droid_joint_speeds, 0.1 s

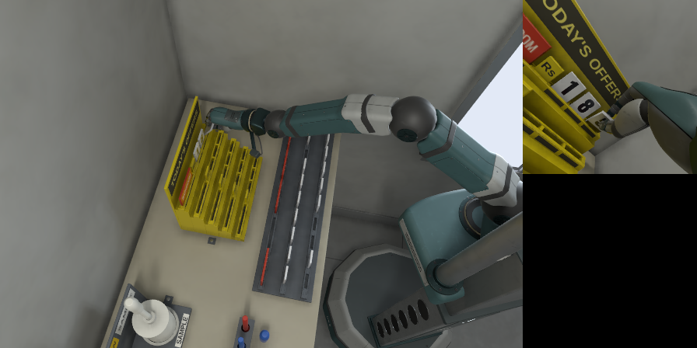R joints -54 54 76 -19 -12, 522 653 204, 42 36 -83, 36 78 52, 0, tips 15 38 124, 16 54 125, 7 45 63. Torso joints 703. Base. Camera -200 691 1245, 45 -13 -88, -22 -98 3

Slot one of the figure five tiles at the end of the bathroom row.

[-0.01, 0.12, -0.57, 1.02, 0.06, 1.00, 0.000, 0.000, 0.000, 0.000, 0.000, 0.000, 0.000, 0.000, 0.000, 0.000, 0.000, 0.000, 0.00]
